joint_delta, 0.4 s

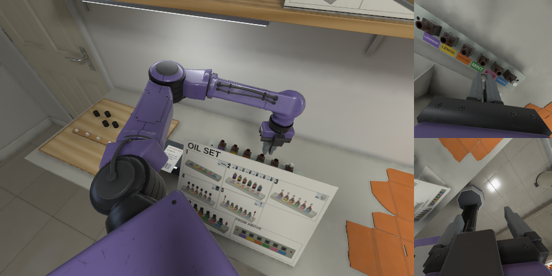R joints 162 76 57 130 1 -140 109, 310 -280 1242, 0 0 -100, 0 -100 0, 94. L joints 100 53 74 102 -55 -99 -52, 506 235 1012, -2 1 -100, 76 -65 -2, 10. Torso joints 826. Base. Head 53 50. Camera 97 61 1537, 39 51 -77, 80 -60 0

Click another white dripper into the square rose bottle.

R500500500500501501500500 L462408500410474548490490 B500500500 E500500
